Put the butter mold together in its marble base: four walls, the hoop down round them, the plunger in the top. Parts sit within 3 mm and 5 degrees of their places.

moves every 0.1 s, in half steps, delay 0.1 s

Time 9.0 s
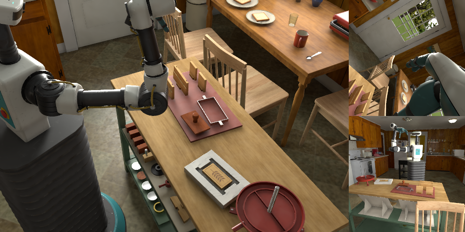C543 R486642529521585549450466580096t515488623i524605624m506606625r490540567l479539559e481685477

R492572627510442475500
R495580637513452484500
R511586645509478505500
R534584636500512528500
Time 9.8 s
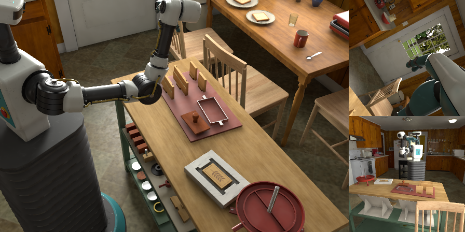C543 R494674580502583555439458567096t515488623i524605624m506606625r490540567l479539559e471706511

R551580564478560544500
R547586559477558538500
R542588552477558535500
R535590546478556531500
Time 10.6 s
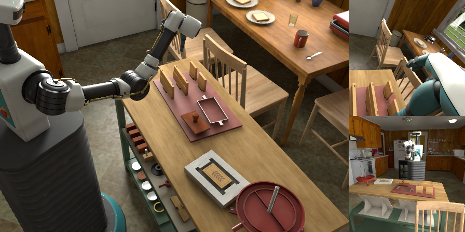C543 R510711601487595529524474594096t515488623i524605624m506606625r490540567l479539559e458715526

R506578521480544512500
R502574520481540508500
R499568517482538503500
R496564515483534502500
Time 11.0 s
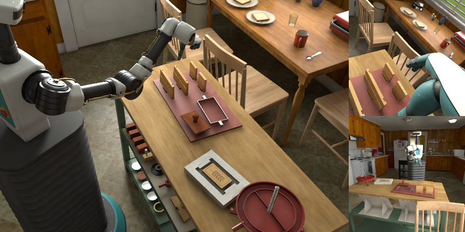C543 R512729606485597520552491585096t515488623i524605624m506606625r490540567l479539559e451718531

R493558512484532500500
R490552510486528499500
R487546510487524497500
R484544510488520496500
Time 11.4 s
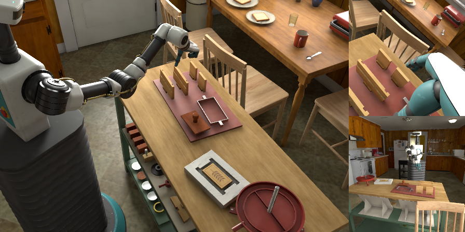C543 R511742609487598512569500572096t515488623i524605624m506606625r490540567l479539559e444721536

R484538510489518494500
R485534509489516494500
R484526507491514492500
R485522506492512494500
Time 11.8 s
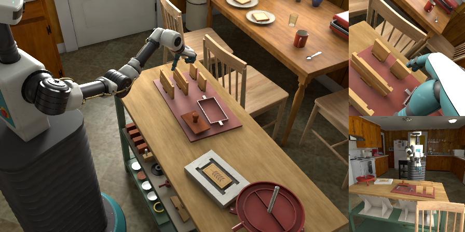C543 R509751610491599505578504562096t515488623i524605624m506606625r490540567l479539559e439723538

R484520507494510495500
R488516506495508493500
R488514506497506495500
R488510506497504497500
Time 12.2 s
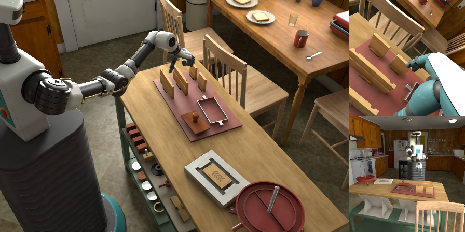C543 R507756612496600501583503556096t515488623i524605624m506606625r490540567l479539559e435724540

R489506504497504497500
R493502502
R494500501500502497500
hold
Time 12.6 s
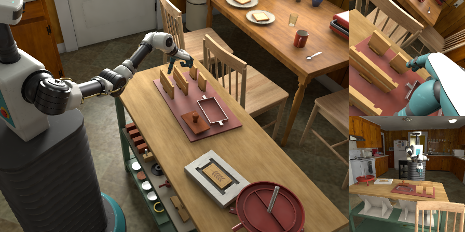C543 R505758613497600499584502554096t515488623i524605624m506606625r490540567l479539559e433724541

hold
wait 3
R496496499
R493494499
hold
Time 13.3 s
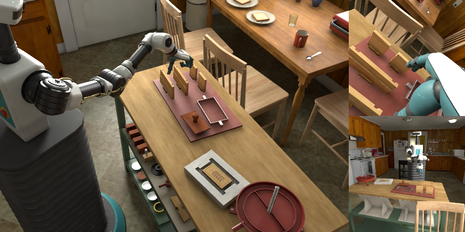C543 R505758613498600500585502553096t515488623i524605624m506606625r490540567l479539559e433724541

hold
hold
B501502499
B506511494
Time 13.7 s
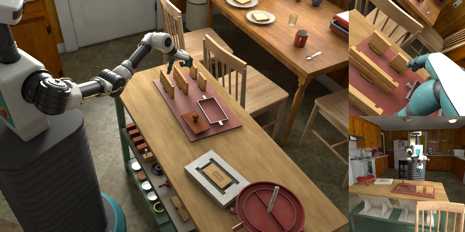C543 R505758613498600500585502553096t515488623i524605624m506606625r490540567l479539559e433725541

B514523487
B521535480
B526544475
R497498507 B529550472
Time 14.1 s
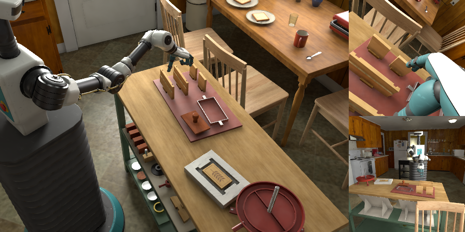C543 R505758618498600500587502549096t515488623i524605624m506606625r490540567l479539559e430724549

B530551471
B529549472
B525542475
B520533481
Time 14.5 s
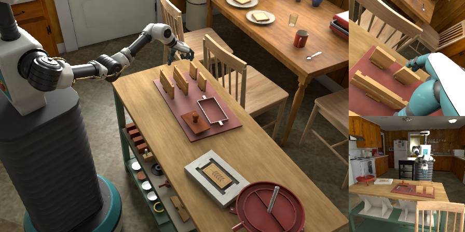C543 R507758630498600500591502542096t515488623i524605624m506606625r490540567l479539559e427724566

B513522488
hold
hold
hold
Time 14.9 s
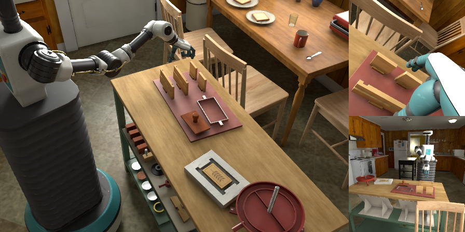C543 R508758634498600499592502539096t515488623i524605624m506606625r490540567l479539559e425725574

hold
hold
hold
hold
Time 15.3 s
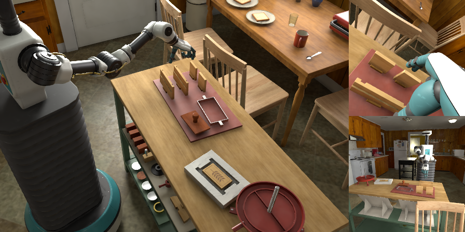C543 R508758633498600500592502539096t515488623i524605624m506606625r490540567l479539559e426725574

hold
hold
hold
hold
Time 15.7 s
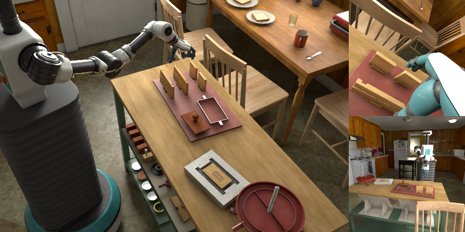C543 R508758633498600500592502539096t515488623i524605624m506606625r490540567l479539559e425725574

R497516500t500505501i500493501m500494500
R496538502500500497500t500512501i500485501m500488500
R496560499t500513501i500486501m500488500
R497564500t500513500i500489500m500488500
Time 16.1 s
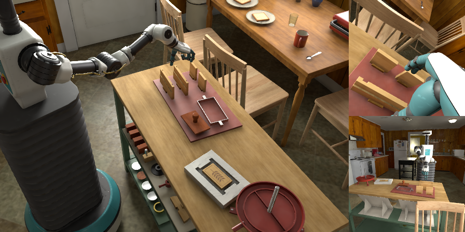C543 R508763633499600500592501539084t515497624i524593626m506597625r490540567l479539559e425726573

R498558499501500498500t500512500i500489500m500488500
R496544499t500513500i500490500m500488500
R496522499t500512500i500489500m500488500
Rt500511500i500495500m500489500
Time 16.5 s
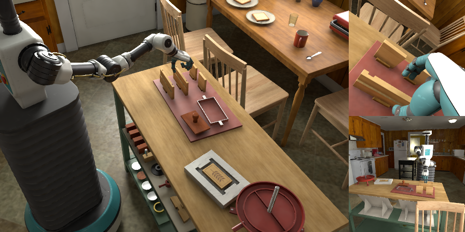C543 R508774633499600500592501539054t515512624i524580626m506582625r490540567l479539559e424729572

Rt500502500i500494500m500495500
Rt500502500m500496500
R497496500t500502499i500497499
Rt501515497i499493498m500492498r500500497l500500498
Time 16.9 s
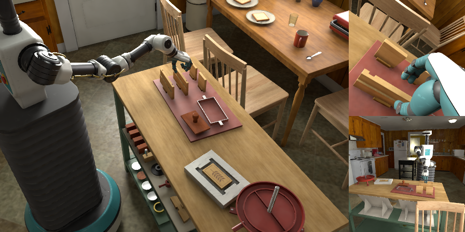C543 R508775633500600500592500539040t515518624i524573626m506574625r490540567l479539559e424729572

R497504500t500504500i500495500m500495500r500500499l500499500
R499516502498500499500t500501501m500496500l500500501
R499530502t499499502i501498501m500497501r500500501
R499534502t500503500i500495500m500496500
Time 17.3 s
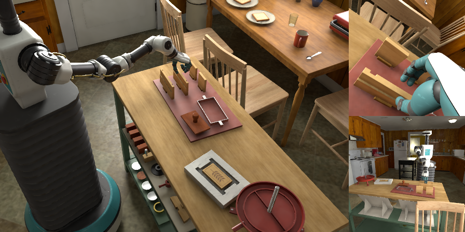C543 R508777633500600499592500539028t515525624i524568625m506567625r490540566l479539559e424729572

R498532499t500505500i500495500m500495500
R498526499t500505500i500495500m500495500
R496516499t500504500i500495500m500495500
Rt500504500i500495500m500495500
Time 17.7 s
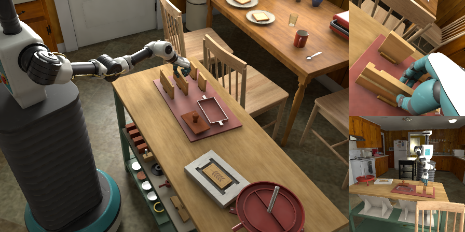C543 R508784633500600499592500539017t515530624i524562626m506561625r490540566l479539560e425728572

Rt500505500i500494500m500495500
Rt500505500i500494500m500495500
Rt499500500m500499500
Rt500506498i499498499m500498499r500500499l500500499
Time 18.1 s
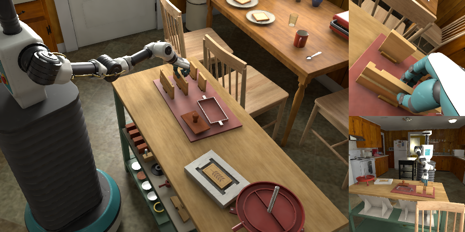C543 R508785633500600500592500539009t515532625i524556626m506557626r490540566l479539560e425728572

Rt501509497i499497498m500498498r500500497l500500497
Ri499498498l501500497
Rt501509498i499495499m500496499r500500497
Ri499494499m500495499r500500497l501501498
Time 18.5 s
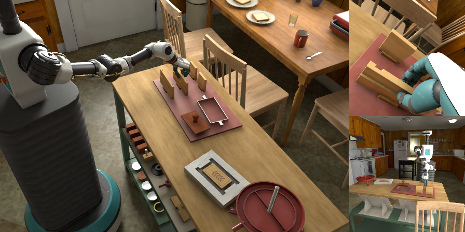C543 R508785633500600499592500539008t515534624i524557625m506557625r490540563l479539557e425728572

Rl500500498
Rr500500497l500500498
Rl500500498
hold
Ri499496498r500501499l500501498
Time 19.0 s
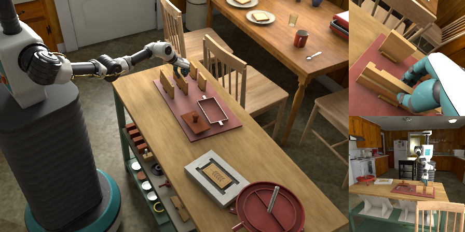C543 R508785633500600500592500539008t515533625i524556626m507556626r490540559l479540554e425728572

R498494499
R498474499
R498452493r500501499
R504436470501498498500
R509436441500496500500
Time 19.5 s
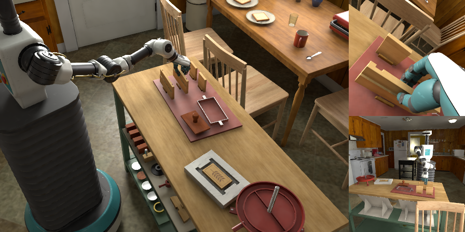C543 R508779632500600500592500539008t515533625i524556626m507556626r490541558l478541552e424729572

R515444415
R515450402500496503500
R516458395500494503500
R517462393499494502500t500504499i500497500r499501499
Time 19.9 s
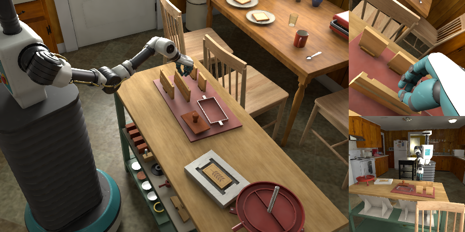C543 R512769615500600500591500542000t516540623i523553624m506553624r490541558l478541552e425738563

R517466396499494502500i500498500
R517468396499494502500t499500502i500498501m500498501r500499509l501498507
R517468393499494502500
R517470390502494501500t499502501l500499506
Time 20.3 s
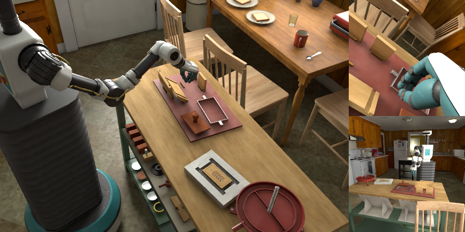C543 R516763594499600500589501546000t515540624i524552626m506551625r490541562l479539556e430745550

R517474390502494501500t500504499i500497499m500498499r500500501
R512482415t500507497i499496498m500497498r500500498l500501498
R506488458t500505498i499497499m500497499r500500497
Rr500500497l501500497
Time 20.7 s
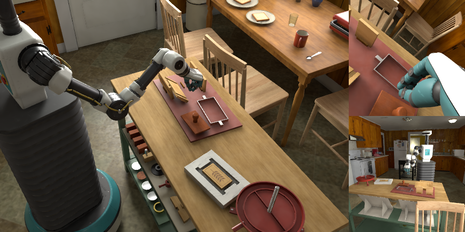C543 R519759574499600501587501548000t515542624i524550625m506550625r490540565l479539558e436747531

Rr500500497l500500498
R496496502t500503499i500499499m500499499
Rt500495500i501509501m500507500r500500501l500500501
Rt500485501i502516501m501516501
